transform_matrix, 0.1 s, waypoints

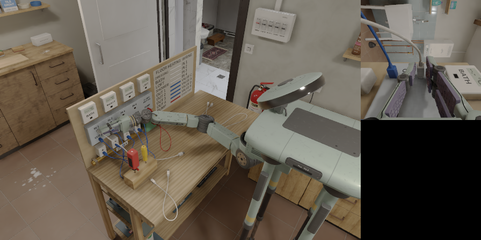R 891 374 1047, 29 96 0, 0 0 100, 20. Base. Camera -52 908 1919, 49 -62 -62, -78 -63 1
matrix: -0.957 0.001 0.292 0.891 0.292 0.002 0.957 0.374 0.000 1.000 -0.002 1.047; gripper: 0.020
base: 0.000 0.000 0.000

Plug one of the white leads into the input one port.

matrix: -0.957 0.000 0.290 0.892 0.290 0.002 0.957 0.374 0.000 1.000 -0.002 1.048; gripper: 0.000
